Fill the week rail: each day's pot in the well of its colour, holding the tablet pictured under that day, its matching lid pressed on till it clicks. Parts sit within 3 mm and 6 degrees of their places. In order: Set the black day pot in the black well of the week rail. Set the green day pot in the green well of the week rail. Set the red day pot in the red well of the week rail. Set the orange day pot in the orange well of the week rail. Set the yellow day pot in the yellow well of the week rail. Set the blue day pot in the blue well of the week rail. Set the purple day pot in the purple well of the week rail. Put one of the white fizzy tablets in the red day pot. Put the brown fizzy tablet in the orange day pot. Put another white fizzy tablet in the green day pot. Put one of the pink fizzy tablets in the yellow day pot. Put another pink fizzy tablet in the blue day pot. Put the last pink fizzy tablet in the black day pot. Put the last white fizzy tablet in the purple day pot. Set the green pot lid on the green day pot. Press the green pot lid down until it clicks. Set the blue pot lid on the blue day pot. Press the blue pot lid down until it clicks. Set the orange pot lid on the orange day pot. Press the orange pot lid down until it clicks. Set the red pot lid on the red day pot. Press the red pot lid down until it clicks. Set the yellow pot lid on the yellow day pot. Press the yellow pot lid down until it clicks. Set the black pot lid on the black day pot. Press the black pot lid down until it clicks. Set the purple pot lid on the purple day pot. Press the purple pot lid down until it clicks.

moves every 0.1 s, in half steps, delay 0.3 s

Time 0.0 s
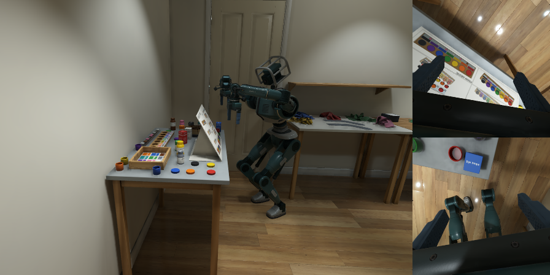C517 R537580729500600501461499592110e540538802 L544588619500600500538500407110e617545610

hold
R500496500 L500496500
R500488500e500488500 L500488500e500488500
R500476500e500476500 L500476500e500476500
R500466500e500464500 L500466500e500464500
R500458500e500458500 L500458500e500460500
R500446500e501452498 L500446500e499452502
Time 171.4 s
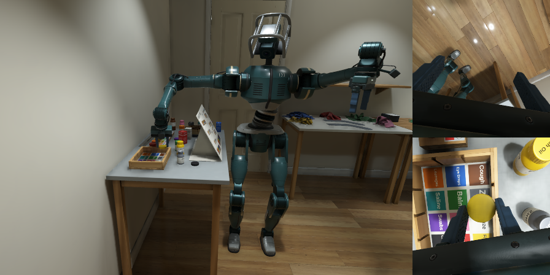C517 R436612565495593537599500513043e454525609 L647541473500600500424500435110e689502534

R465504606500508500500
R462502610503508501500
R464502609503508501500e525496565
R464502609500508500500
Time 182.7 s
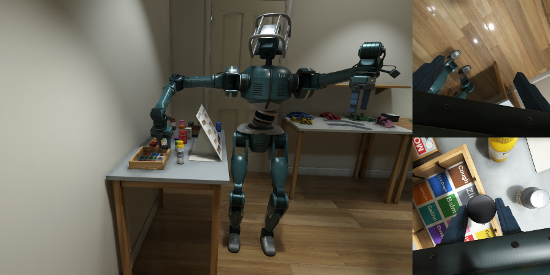C517 R440612562507593537598500482043e454525609 L647541473500600500424500435110e689502534

R479502613e529500595
R479502615502496499500e531494585
R478502613500496500500e534490579
R477502616501496502500e540492576
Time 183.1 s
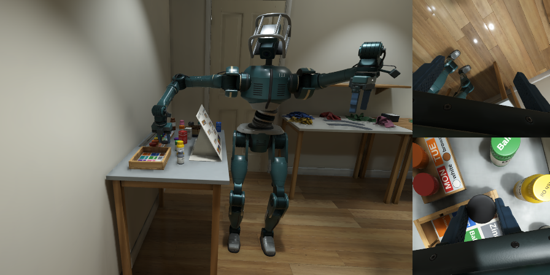C517 R436612586506593537599500485043e458526630 L647541473500600500424500435110e689503534

R479500615501496502500e541490571
R479502613500496500500e539488561
R477502616500496500500e541486556
R478502613e540488550
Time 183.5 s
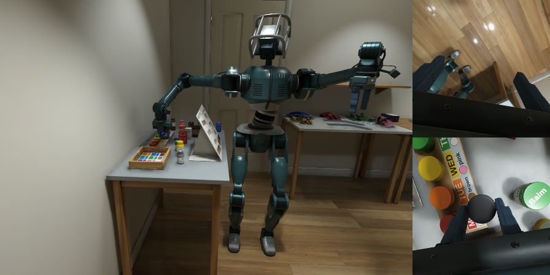C517 R432612610505593537599500488043e466524645 L647541473500600500424500435110e689502534

R477502616501496502500e536492542
R477502616e534496537
R479502615500496500500e535498534
R478502613500496500500e528498526
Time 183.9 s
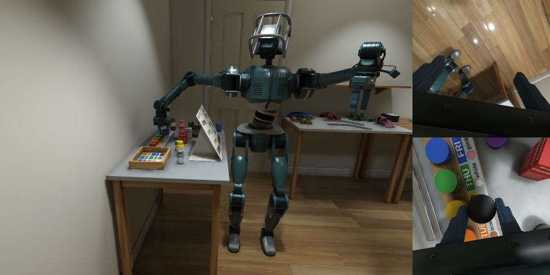C517 R427613634504593537600500490043e474522656 L647541473500600500424500435110e689502534

R477502616501496502500e525506523
R478500613501496502500e520510519
R478500613501496502500e516516514 Le499500498
R479504611500496500500e512520507
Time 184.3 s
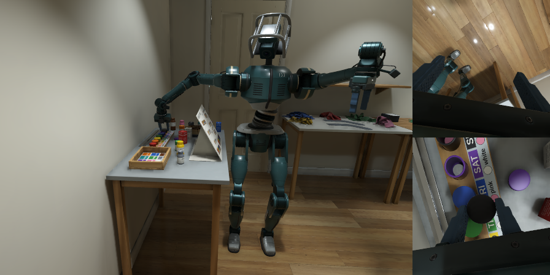C517 R423613658503593537600500493043e480522662 L647541473500600500424500435110e689502534

R483512588500496500500e503526501
R486522563e497530495
R493522530e497524495
R496514511e498514496
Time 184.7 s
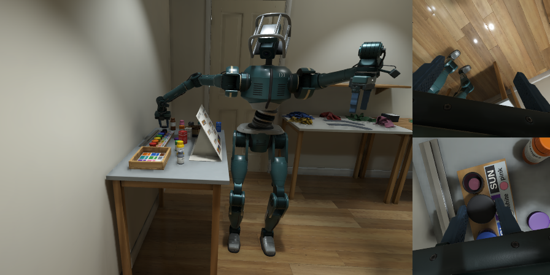C517 R419614681502593537600500495043e483526664 L647541473500600500424500435110e689502533

hold
hold
hold
hold
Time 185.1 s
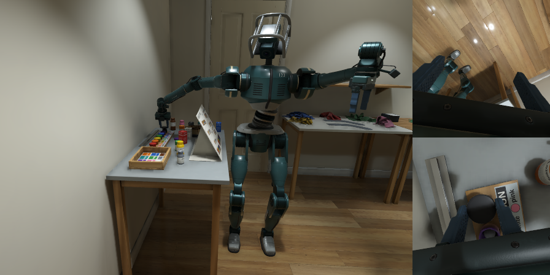C517 R417618687501593537600500496043e482530663 L647541473500600500424500435110e689503533

R501504497
R504508498
R504514498
R502516499
R499512498
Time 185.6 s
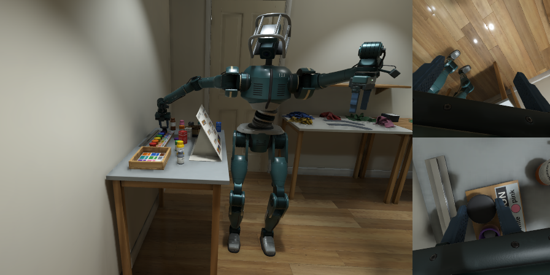C517 R418618687501593537600500496043e482530663 L647541473500600500424500435110e689503533

R498508501500500500510
R500506500500500500507
hold
hold
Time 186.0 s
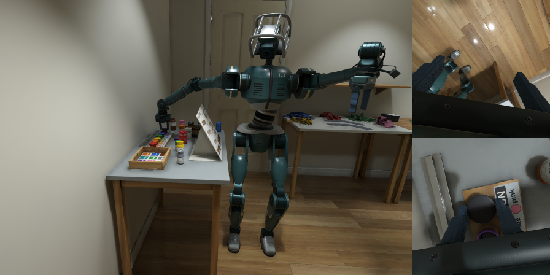C517 R418620687502593537600500496044e482532662 L647541473500600500424500435110e689503533

R499496503
R500484509
R500474518498500501500
R501480511487500502500
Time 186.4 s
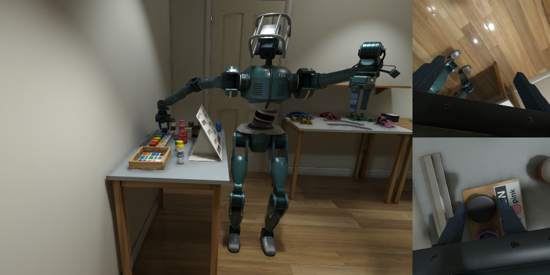C517 R418621687502593537600500496050e482532662 L647541473500600500424500435110e689503533

R500494500474500502500
R500502491465500502500
R500502491462500501476
R500500491465500502500
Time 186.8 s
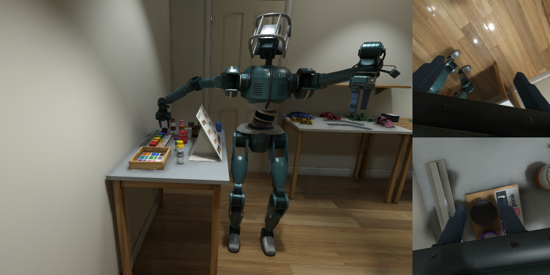C517 R418617689501595532600500496050e484531664 L647541473500600500424500435110e689503533

R498500492467500501500
R500500496479500502500
hold
hold
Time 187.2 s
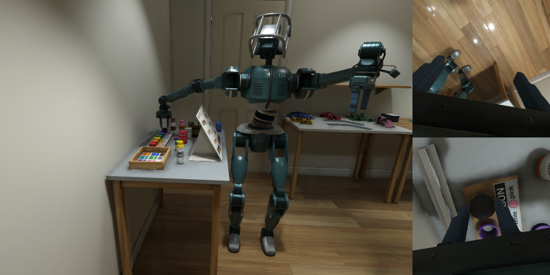C517 R418618687500600507600500496032e485537664 L647541473500600500424500435110e689503533

hold
R500502500500500500528
hold
hold
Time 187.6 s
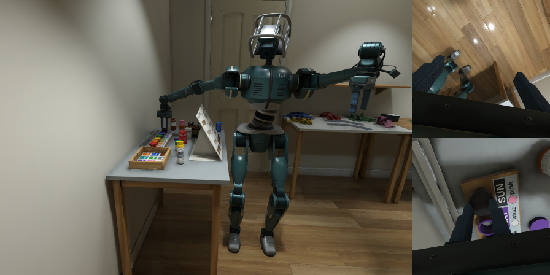C517 R418618687500600500600500496026e485537664 L647541473500600500424500435110e689503533

hold
hold
hold
R499500498503500501500
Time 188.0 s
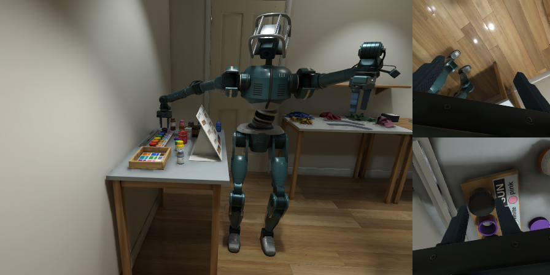C517 R418618687500600500600500496051e485538664 L647541473500600500424500435110e689503533

R501500493512500505500
R504502489520500513500e529462528
R504508494520500514500e524462522
R501516502518500514500
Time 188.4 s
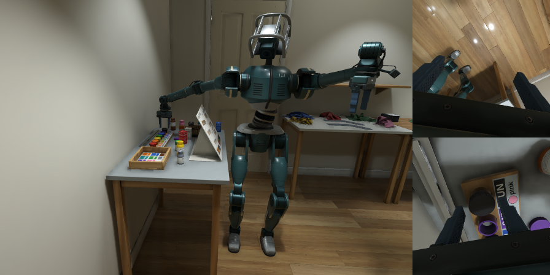C517 R418618686499600502600501496054e486536665 L647541473500600500424500435110e689503533

R497520504511500508500
R498516505
R499510503
R499506503
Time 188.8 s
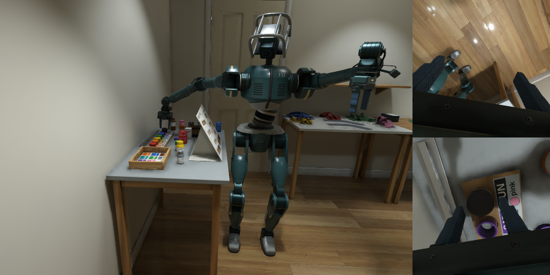C517 R418620686489598515599511497054e490531668 L647541473500600500424500435110e689502533

hold
hold
hold
R500500500500500500485
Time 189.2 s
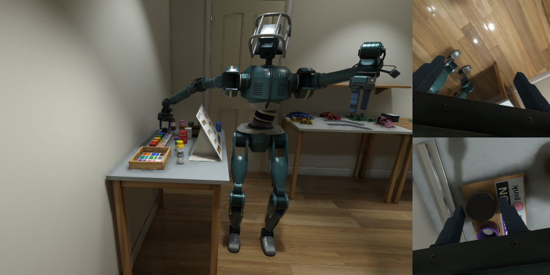C517 R418622686489598516599512497054e489533668 L647541473500600500424500435110e689502533

hold
hold
hold
hold
R500500500500500500495
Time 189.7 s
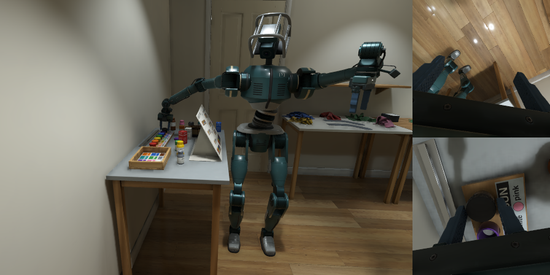C517 R418622686489598516599512497044e489533668 L647541473500600500424500435110e689502533

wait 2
R501494497
R501490497499500498500
R500490500492500493500
R499492503483500488500
R499496503478500486500
R499498503480500486500
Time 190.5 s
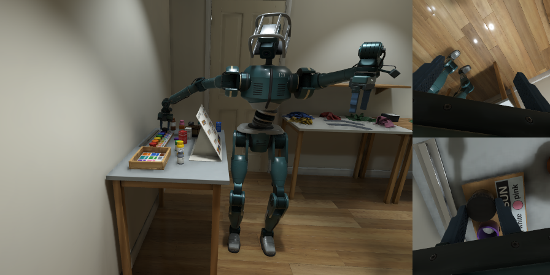C517 R418621686490598515599511497043e489532667 L647541473500600500424500435110e689502533

R498500501487500491500
hold
hold
hold
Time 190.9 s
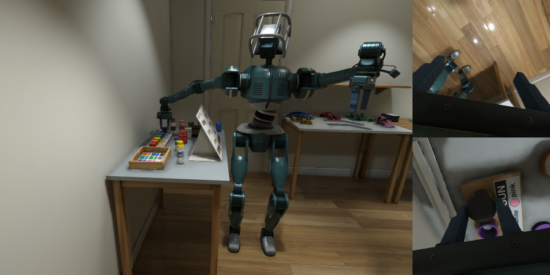C517 R418620686500600501600500496043e483538662 L647541473500600500424500435110e689502533

hold
R500502500
R500506500
R500508500
R500508500
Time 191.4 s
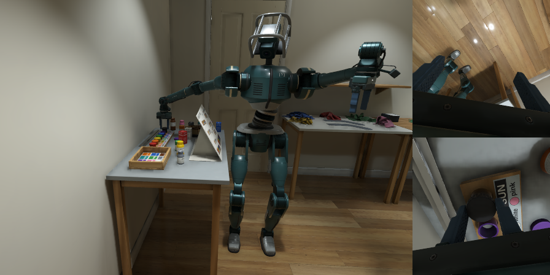C517 R418620686500600500600500496043e483538662 L647541473500600500424500435110e689502533

R500508500
R500508500500500500510
R500508500500500500509
hold
